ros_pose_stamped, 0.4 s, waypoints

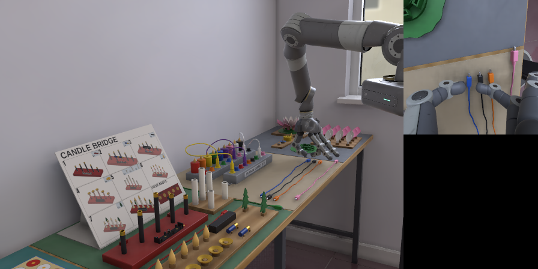R 154 -540 28, -6 8 -99, -61 79 10, 20, tips 0 -22 158, 30 122 159, 0 20 160, -30 122 159. Base. Camera 798 1182 570, -9 -97 -23, -99 10 -4
pose: {position: {x: 0.1539, y: -0.5405, z: 0.0278}, orientation: {x: 0.322, y: -0.945, z: -0.050, w: 0.015}}
gripper: {position: 0.0195}
thumb: {thumb_x: 0.0000, thumb_y: -0.0224, thumb_z: 0.1580}
index: {index_x: 0.0303, index_y: 0.1221, index_z: 0.1594}
middle: {middle_x: 0.0000, middle_y: 0.0204, middle_z: 0.1601}
ring: {ring_x: -0.0303, ring_y: 0.1225, ring_z: 0.1590}
base: {forward: 0.0000, left: 0.0000, turn_left: 0.000}

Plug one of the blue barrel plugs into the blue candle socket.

pose: {position: {x: 0.1548, y: -0.5405, z: 0.0161}, orientation: {x: 0.342, y: -0.938, z: -0.049, w: 0.017}}
gripper: {position: 0.0098}
thumb: {thumb_x: 0.0000, thumb_y: -0.0174, thumb_z: 0.1580}
index: {index_x: 0.0303, index_y: 0.1251, index_z: 0.1564}
middle: {middle_x: 0.0000, middle_y: 0.0154, middle_z: 0.1601}
ring: {ring_x: -0.0303, ring_y: 0.1245, ring_z: 0.1570}
